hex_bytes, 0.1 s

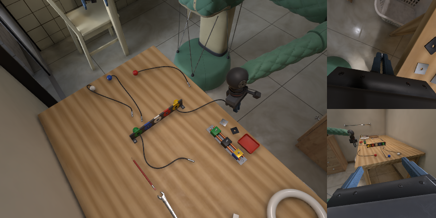R -457 694 1116, 35 16 -92, -91 -18 -38, 110. L 266 903 508, 16 98 -14, -67 0 -74, 8. Camera 1642, -9 86 50, 100 10 0

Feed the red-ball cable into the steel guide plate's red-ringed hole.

8008008008008008000007C77D382E80E8007C6FFF
